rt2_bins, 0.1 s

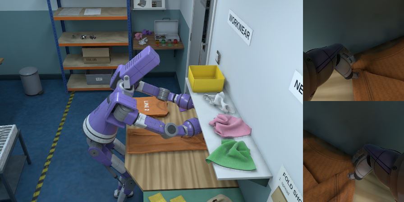R 708 -96 816, -5 1 -100, 100 -8 -5, 40, tips 15 19 125, 21 74 126, 4 74 125, -13 75 122. L 703 105 815, -5 -2 -100, -96 -26 5, 40, tips 15 -19 124, 21 -74 125, 4 -75 126, -13 -75 122. Base. Camera 174 -1499 2141, 4 83 -56, 100 -4 1

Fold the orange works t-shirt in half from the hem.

0 128 128 127 128 128 128 148 128 128 128 128 128 128 128 128 128 128 128 128 128 128 126 128 128 128 147 128 128 128 128 128 128 128 128 128 128 128 128 128 128 128
